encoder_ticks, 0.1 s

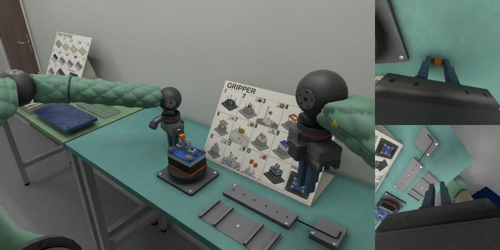R joints 66 69 -51 130 -86 108 106, 571 -352 1064, 0 0 -100, -74 -68 0, 14. L joints 91 37 -102 91 90 -78 21, 853 164 866, -1 0 -100, 54 84 0, 32. Torso joints 636. Camera 6 -389 1487, 77 44 -46, 47 -88 -5
2800,2829,1472,3526,1067,3280,3257,14,3079,2468,887,3079,3075,1161,2290,32,636

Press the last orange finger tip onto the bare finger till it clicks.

2800,2828,1472,3526,1067,3280,3257,14,3079,2468,887,3079,3076,1160,2290,0,636
